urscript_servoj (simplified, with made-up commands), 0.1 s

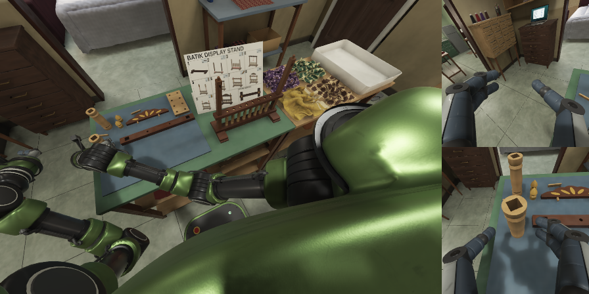R joints -53 34 84 0 -56 117, 590 313 119, 78 7 -62, 10 -100 1, 67, tips 0 -43 145, 12 41 147, -12 42 147. L joints 34 11 139 31 -90 69, 541 487 256, 72 64 -28, 55 -77 -32, 55, tips 0 37 145, 12 -36 147, -12 -35 146. Torso joints 485. Base. Head -26 61. Camera 92 -26 673, 43 -21 -88, -43 -90 0
right: servoj([-0.9190, 0.5849, 1.4614, -0.0065, -0.9687, 2.0395])
right: rq_move(120)
right: set_thumb([0.000, -0.043, 0.145])
right: set_index([0.012, 0.041, 0.147])
right: set_middle([-0.012, 0.042, 0.147])
left: servoj([0.5982, 0.1929, 2.4233, 0.5395, -1.5625, 1.2084])
left: rq_move(143)
left: set_thumb([0.000, 0.037, 0.145])
left: set_index([0.012, -0.036, 0.147])
left: set_middle([-0.012, -0.035, 0.146])
set_torso([0.485])
set_base([0.000, 0.000, 0.0000])
set_head([-0.4489, 1.0668])

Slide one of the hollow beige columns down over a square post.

right: servoj([-0.9159, 0.5827, 1.4651, -0.0030, -0.9703, 2.0363])
right: rq_move(119)
right: set_index([0.012, 0.042, 0.147])
left: servoj([0.5945, 0.1902, 2.4262, 0.5364, -1.5620, 1.2095])
left: set_middle([-0.012, -0.036, 0.146])
set_base([0.000, 0.000, 0.0001])
set_head([-0.4472, 1.0668])
